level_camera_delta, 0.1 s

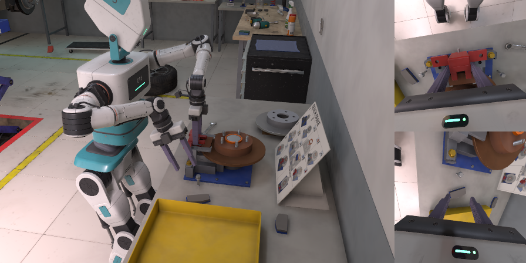R -43 765 1176, 42 91 -8, 89 -42 -17, 62. L 2 785 1421, 0 100 0, 19 0 98, 64. Base. Camera 909, 0 47 88, 100 0 0

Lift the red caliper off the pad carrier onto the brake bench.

R499500500500500500500 L466492506500500500490 B500500500
